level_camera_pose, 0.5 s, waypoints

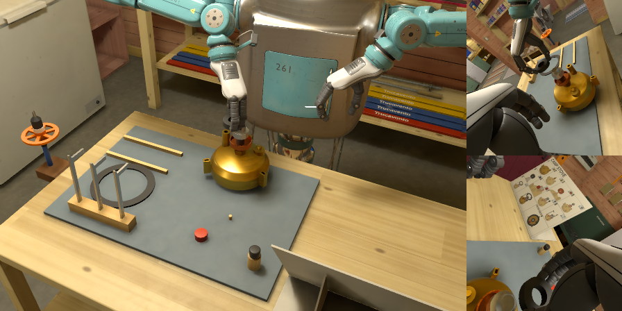R 12 593 852, 0 100 0, 23 0 -97, 41, tips 15 16 124, 21 71 125, 4 73 125. L 247 565 847, 0 100 1, 98 0 21, 50, tips 15 -14 124, 21 -79 125, 4 -79 125. Base. Camera 792, 1 64 77, 100 -1 0
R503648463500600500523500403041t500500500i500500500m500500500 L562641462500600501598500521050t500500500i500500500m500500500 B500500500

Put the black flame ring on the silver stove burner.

R507652469500600500525500403027t501518497i500489497m500493498 Lt501500500 B500499500
